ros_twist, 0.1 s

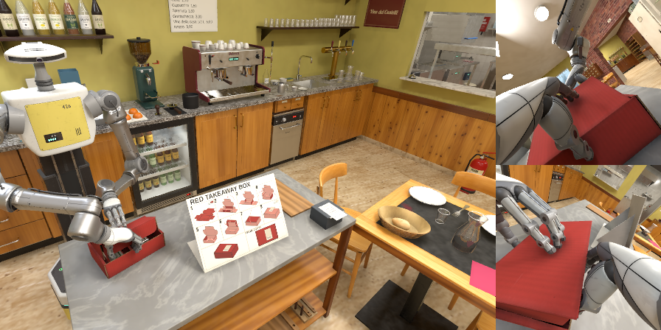R 701 -40 888, -14 -1 -99, 12 99 -2, 64, tips 12 11 134, 25 92 135, 6 91 135, -11 91 131. L 581 -12 896, 67 -13 -73, -72 14 -68, 104, tips 9 8 133, 25 -112 135, 6 -113 135, -12 -113 131. Base. Camera 1580 -297 1723, -60 64 -49, 72 69 3

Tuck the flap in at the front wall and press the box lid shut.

right_twist: {linear: {x: 0.025, y: -0.008, z: 0.001}, angular: {x: 0.00, y: 0.00, z: 0.00}}
right_gripper: {position: 0.064}
right_thumb: {thumb_x: 0.000, thumb_y: 0.000, thumb_z: 0.000}
right_index: {index_x: 0.000, index_y: 0.000, index_z: 0.000}
right_middle: {middle_x: 0.000, middle_y: 0.000, middle_z: 0.000}
right_ring: {ring_x: 0.000, ring_y: 0.000, ring_z: 0.000}
left_twist: {linear: {x: 0.018, y: -0.004, z: -0.013}, angular: {x: 0.05, y: 0.36, z: 0.00}}
left_gripper: {position: 0.102}
left_thumb: {thumb_x: 0.000, thumb_y: 0.000, thumb_z: 0.000}
left_index: {index_x: 0.000, index_y: 0.000, index_z: 0.000}
left_middle: {middle_x: 0.000, middle_y: 0.000, middle_z: 0.000}
left_ring: {ring_x: 0.000, ring_y: 0.000, ring_z: 0.000}
cmd_vel: {linear: {x: 0.000, y: 0.000}, angular: {z: 0.00}}
